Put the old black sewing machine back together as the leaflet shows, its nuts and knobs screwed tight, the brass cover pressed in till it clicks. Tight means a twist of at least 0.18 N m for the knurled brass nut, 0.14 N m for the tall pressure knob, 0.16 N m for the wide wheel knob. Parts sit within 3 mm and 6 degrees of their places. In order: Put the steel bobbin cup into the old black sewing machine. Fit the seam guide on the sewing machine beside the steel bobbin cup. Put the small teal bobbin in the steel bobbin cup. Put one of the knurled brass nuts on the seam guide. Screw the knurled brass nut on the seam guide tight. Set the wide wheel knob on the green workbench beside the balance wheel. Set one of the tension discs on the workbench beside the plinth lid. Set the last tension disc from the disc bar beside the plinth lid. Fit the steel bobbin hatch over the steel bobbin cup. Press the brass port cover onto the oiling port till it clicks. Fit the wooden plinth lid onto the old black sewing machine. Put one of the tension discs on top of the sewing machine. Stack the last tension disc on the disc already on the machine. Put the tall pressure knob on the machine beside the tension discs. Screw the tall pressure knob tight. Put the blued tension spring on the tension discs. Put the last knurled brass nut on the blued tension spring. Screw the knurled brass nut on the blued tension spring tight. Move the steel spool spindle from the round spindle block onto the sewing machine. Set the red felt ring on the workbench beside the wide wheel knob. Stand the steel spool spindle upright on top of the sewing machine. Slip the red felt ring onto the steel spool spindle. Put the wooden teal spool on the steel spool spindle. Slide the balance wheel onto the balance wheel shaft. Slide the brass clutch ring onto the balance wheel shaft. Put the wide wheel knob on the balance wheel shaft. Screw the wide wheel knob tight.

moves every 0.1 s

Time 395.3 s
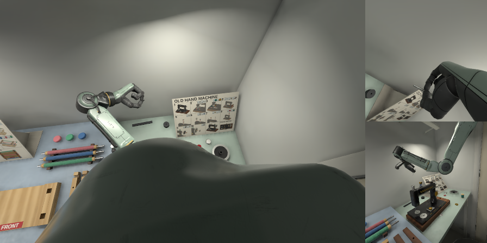C563 R451656362569572499518484597000t523547629i526565631m508554576r487552568e466650277

hold
B496500500
B486500500
B473500500
R502498495501500500500 B462500500
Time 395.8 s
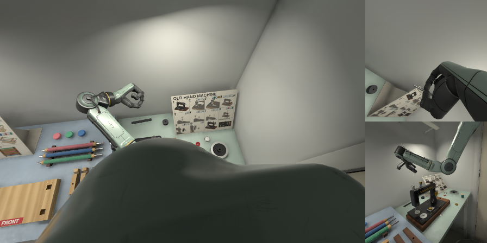C563 R451657361569572498518485597000t523547629i526565631m508554576r487552568e466650278

B454500500
Ri500492495 B449500500
B447500501
B448500501
B453500500
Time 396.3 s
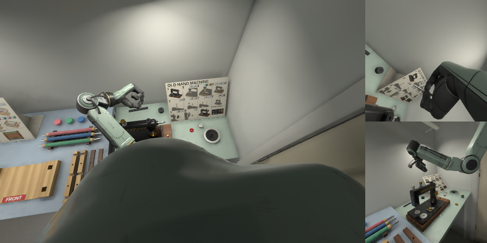C563 R451656362569572499518484597000t522547629i525565631m508554576r487552568e465650280

R500500501 B461500500
B471500500
B483500500
hold
hold
